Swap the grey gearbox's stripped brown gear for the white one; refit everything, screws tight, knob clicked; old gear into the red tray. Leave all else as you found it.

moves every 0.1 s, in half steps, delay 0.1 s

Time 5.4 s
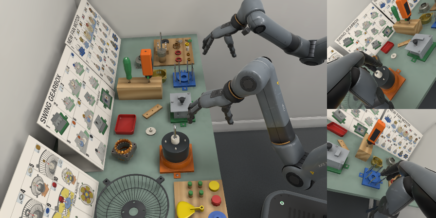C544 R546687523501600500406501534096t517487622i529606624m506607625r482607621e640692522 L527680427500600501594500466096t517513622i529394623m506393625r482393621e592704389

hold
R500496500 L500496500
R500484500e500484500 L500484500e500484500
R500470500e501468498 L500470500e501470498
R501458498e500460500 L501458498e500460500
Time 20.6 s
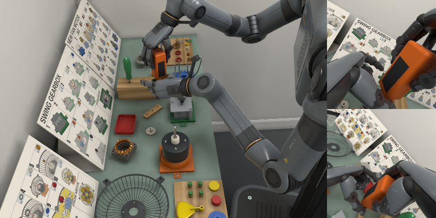C544 R486662477501600498410500455036t517520624i526572625m506572625r487542557e575661520 L481678473460541582590500544053t517501624i528408625m506456575r487459567e570680371

L536492493t500496500
L548484469t500499500
L548480446499502502500i500502500e535498443
R506498499500494500500 L536490455488508506500t500496500i499508500e512490440
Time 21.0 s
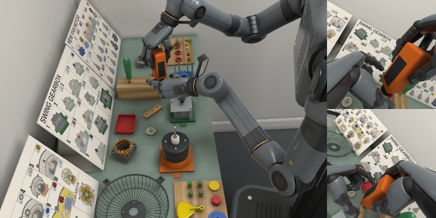C544 R486662477501600498410500455036t517520624i526572625m506572625r487542557e575661520 L489676468460541582590500544049t517498624i528408625m506456575r487459567e577680364

R507500501500486500500 L521502473478516508500t500490500i499512500
R508502506500478500500 L512508484473520509500i499511500
R508502512500474500500 L513512487471520510500t500491500i499511500
R513502510500472500500 L516516487471520510500t500492500i499512500
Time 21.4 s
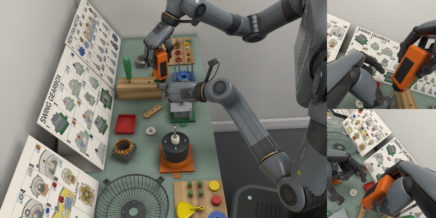C544 R487663477501600499417500445036t517520624i526572625m506572625r487542557e576660522 L494676462466552578594512532034t517489624i526421625m506456575r487459567e574677354

R514502508500472500500 L518516484471520510500t500493500i499512500
R513502506500472500500 L518514484471520510500t500493500i500506500e470478461
R511502506500472500500 L518516484470520509500t500491500i500505500e469476462
R511502509500472500500 L517518485471518508500t500499499e471474466
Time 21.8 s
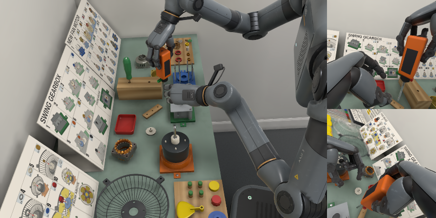C544 R490664479502600499431500428036t517520624i526572625m506572625r487542557e577659524 L498681458473567570596525514019t517480624i525433625m506456575r487459567e568672345

R513502510499472502500 L517516485473520509500t500492498i499512497m500500499r500500499
R514502508499472502500 L518516487471520510500t500497500i500501500m500500499r500501500
R512500507500472500500 L518518487471520510500t500496500m500500501
R512500507500472500500 L517516485473520509500t500500501i500496501m500500501
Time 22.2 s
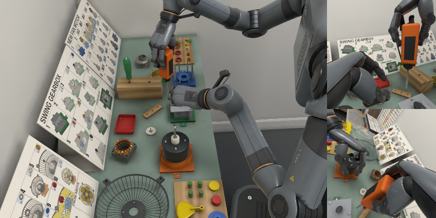C544 R493665481501600499448499414036t517520624i526572625m506572625r487542557e577657526 L502685455477579557594533493010t517474623i525439624m506456574r487460567e563667339

R512504507500472500500 L518516484471520508500t500491498i499509497m500500499r500499498
R511504509500474500500 L520518485471520510500t500498500i500499500m500500499r500499500
R511502509500474500500 L520518488471520510500
R509504505500480500500 L518518487470518509500m500500501r500500501e469474488
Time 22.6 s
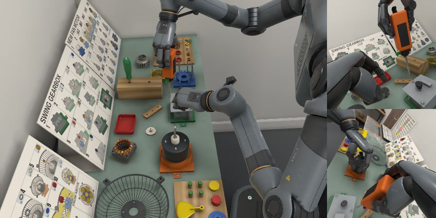C544 R495666483501600499467499406036t517520624i526572625m506572625r487542557e576656527 L506689451478588542589536471005t517470623i525439624m506456574r487459566e558662335

R505510504500486500500 L518516487473520509500
R503516502 L517516485473520509500
R503520500 L516516487475518508500
R503514500 L515512491481512505500
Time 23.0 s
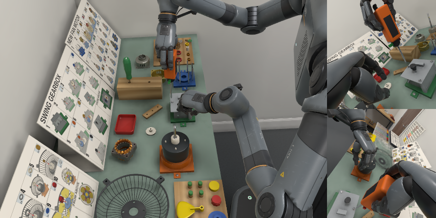C544 R496669484501600499476499403036t517520624i526572625m506572625r487542557e577656527 L510694448476594525581533451009t517471624i525436625m506456575r487459567e553657333

L509508495486508504500
L505502497
hold
hold
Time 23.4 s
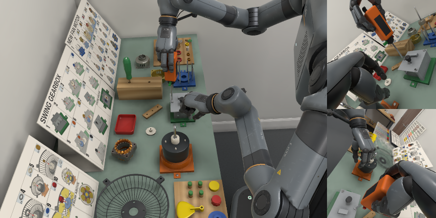C544 R496671484501600499476499403036t517520624i526572625m506572625r487542557e577657527 L511695447475595518577531444009t517471624i525436625m506456575r487459567e552656333

L500500500
hold
R501502498
R501506498
R501510498
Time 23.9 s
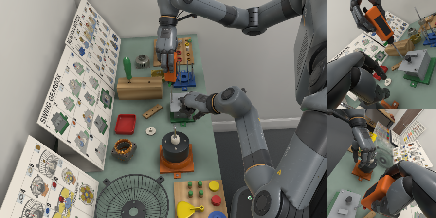C544 R496672484501600499476499403036t517520624i526572625m506572625r487542557e577657527 L511695447475595518577531444009t517471624i525436625m506456575r487459567e552656333

R501510498
hold
R502500501
hold
R500500500
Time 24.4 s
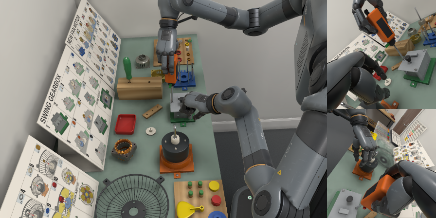C544 R496673484501600499476499403036t517520624i526572625m506572625r487542557e578657527 L511695447475595518577531445009t517471624i525436625m506456575r487459567e552656333

R500502500
R500510500
R500518500
R500518500
hold
R499518502
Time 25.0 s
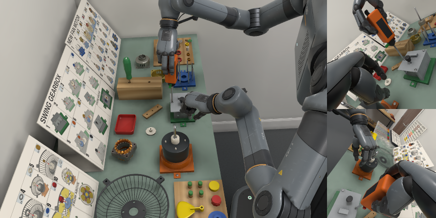C544 R497673483500600499476499403036t517520623i526572625m506572624r487542557e578657527 L512695446475595519577532445009t517471624i525436625m506456575r487459567e552656333

hold
hold
hold
hold
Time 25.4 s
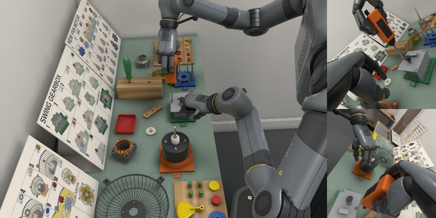C544 R496673483500600499476499403036t517520623i526572625m506572624r487542557e578657527 L512695446475595519577531445009t517471624i525436625m506456575r487459567e552656333

hold
hold
hold
hold
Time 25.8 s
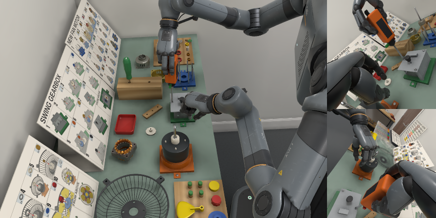C544 R496673483500600499476499403036t517520623i526572625m506572624r487542557e578657527 L512695446475595519577531445009t517471624i525436625m506456575r487459567e552656333

hold
hold
hold
hold
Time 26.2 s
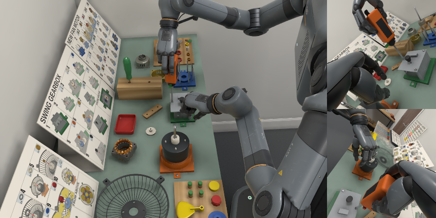C544 R496673483500600499476499403036t517520623i526572625m506572624r487542557e578657527 L512695446475595519577531445009t517471624i525436625m506456575r487459567e552656333

hold
hold
hold
R499518502
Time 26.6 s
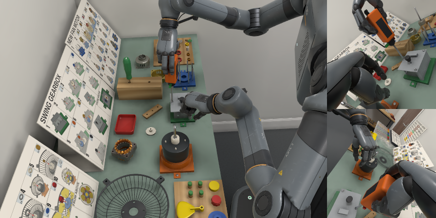C544 R496673483500600499476499403036t517520623i526572625m506572624r487542557e578657527 L512695446475595519577531445009t517471624i525436625m506456575r487459567e552656333

hold
hold
hold
hold
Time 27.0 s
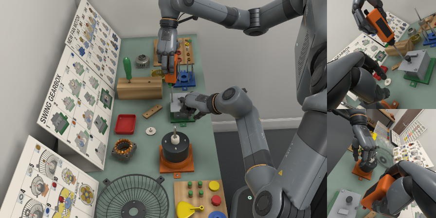C544 R496673483500600499476499403036t517520623i526572625m506572624r487542557e578657527 L512695446475595519577531445009t517471624i525436625m506456575r487459567e552656333

hold
R498518503
hold
hold
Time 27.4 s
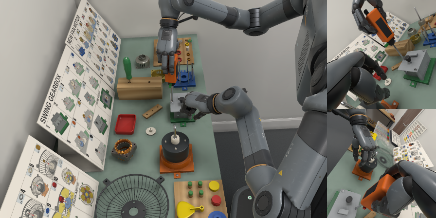C544 R496673483500600499476499403036t517520623i526572625m506572624r487542557e578657527 L512695446475595519577531445009t517471624i525436625m506456575r487459567e552656333

hold
hold
R500518503
hold
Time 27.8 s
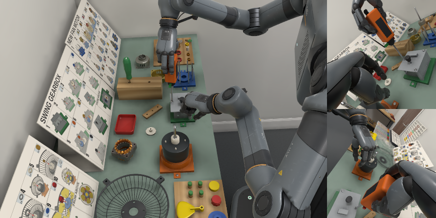C544 R496672483500600499476499403036t517520623i526572625m506572624r487542557e578657527 L512695446475595519577531445009t517471624i525436625m506456575r487459567e552656333

R500514503
R502498501
R503482502
R516470512498502499500
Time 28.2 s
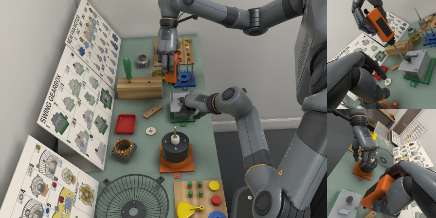C544 R497672484501600499476499403036t517520623i526572625m506572625r487542557e578657528 L511695446475595519577531445009t517471624i525436625m506456575r487459567e552656333

R534468522498504499500
R554478535500506497500
R564488545500510497500
R556498542500508497500
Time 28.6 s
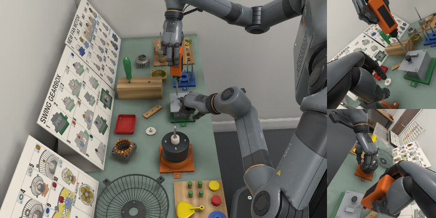C544 R505667490502600498472499404036t517520623i526572625m506572625r487542557e587658532 L511695446475595519577531445009t517471624i525436625m506456575r487459567e552656333

R542506531500506497500
R523514516
R508520503
R500514500
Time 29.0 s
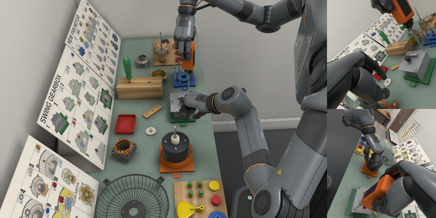C544 R513669496503600498468499405036t517520623i526572625m506572625r487542557e594659534 L511695447475595518577531444009t517471624i525436625m506456575r487459567e552656333

hold
R500500500
hold
hold
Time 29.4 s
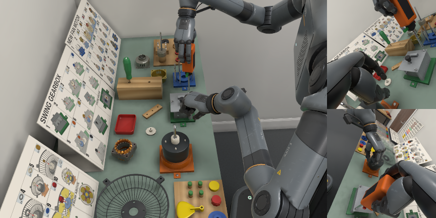C544 R513670496503600498468499405036t517520623i526572625m506572625r487542557e594660534 L511695447475595518577531445009t517471624i525436625m506456575r487459567e552656333

R497504500
R496510502
R497512500
R500512500
hold
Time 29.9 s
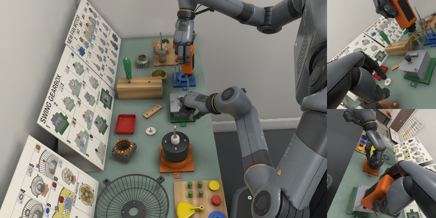C544 R512673496504600498468499405036t517520623i526572625m506572625r487542557e594660534 L511695447475595518577531445009t517471624i525436625m506456575r487459567e552656333

hold
hold
hold
R500512500
R500518500
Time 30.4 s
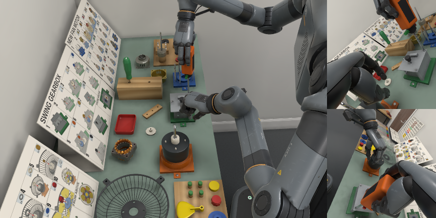C544 R512673496503600498468499405036t517520623i526572625m506572625r487542557e595660534 L511695446475595519577531445009t517471624i525436625m506456575r487459567e552656333

R502518501
hold
R499518502
hold
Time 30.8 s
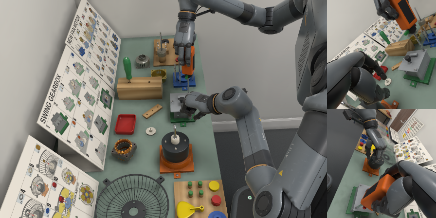C544 R512673496503600498468499405036t517520623i526572625m506572624r487542557e595660533 L512695446475595519577532445009t517471624i525436625m506456575r487459567e552656333

hold
hold
hold
hold
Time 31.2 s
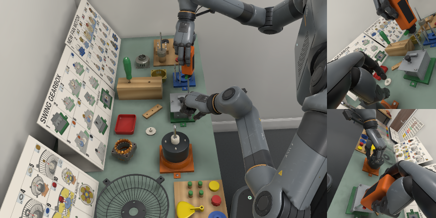C544 R512673496503600498468499405036t517520623i526572625m506572624r487542557e595660534 L512695446475595519577531445009t517471624i525436625m506456575r487459567e552656333

hold
hold
hold
R500518503
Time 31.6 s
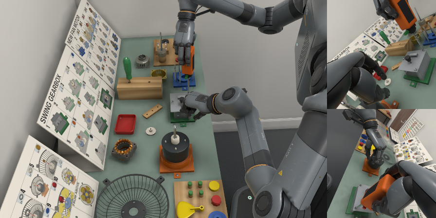C544 R512673496503600498468499405036t517520623i526572625m506572624r487542557e595660534 L512695446475595519577531445009t517471624i525436625m506456575r487459567e552656333

hold
R499518502
hold
R500518503
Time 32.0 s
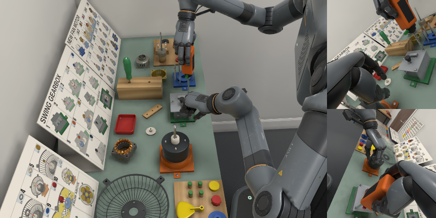C544 R512673496503600498468499405036t517520623i526572625m506572624r487542557e595660534 L512695446475595519577531445009t517471624i525436625m506456575r487459567e552656333

R500518503
hold
hold
R500518503
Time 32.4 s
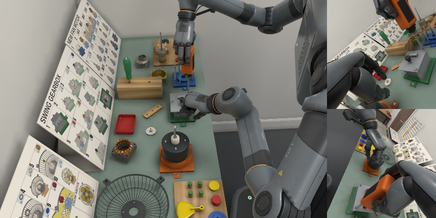C544 R512673496503600498468499405036t517520623i526572625m506572624r487542557e595660534 L512695446475595519577531445009t517471624i525436625m506456575r487459567e552656333

hold
R499518502
hold
hold
